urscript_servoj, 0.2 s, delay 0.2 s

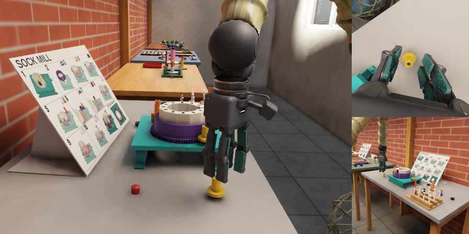R joints 139 -12 44 106 -31 -41 109, 573 208 79, -1 0 -100, 68 73 -1, 46. Torso joints 546. Base. Camera 657 751 346, 3 -95 -30, -100 -4 3
servoj([2.4224, -0.2029, 0.7599, 1.8449, -0.5449, -0.7104, 1.8940])
rq_move(150)
set_torso([0.546])
set_base([0.000, 0.000, 0.0000])

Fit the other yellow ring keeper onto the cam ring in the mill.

servoj([2.4083, -0.2116, 0.7495, 1.8429, -0.5505, -0.6949, 1.8875])
rq_move(159)
set_base([0.000, 0.000, -0.0004])
